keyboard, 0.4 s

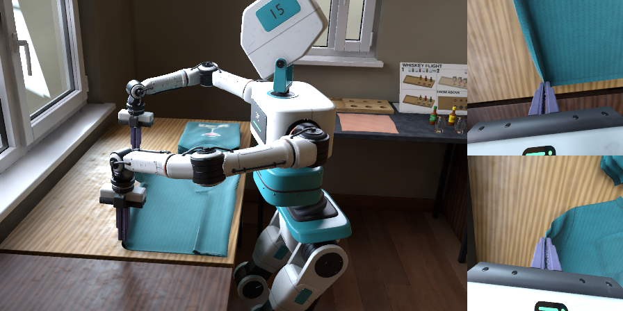R -380 762 1804, -7 100 1, 99 7 -9, 4. L -326 825 1280, -7 100 1, 99 7 -9, 4. Base. Camera 1651, 1 39 92, 100 -2 0

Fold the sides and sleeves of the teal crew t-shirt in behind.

R> d37 r30 s4 j2 z2 L> d12 r11 s1 j2 z2
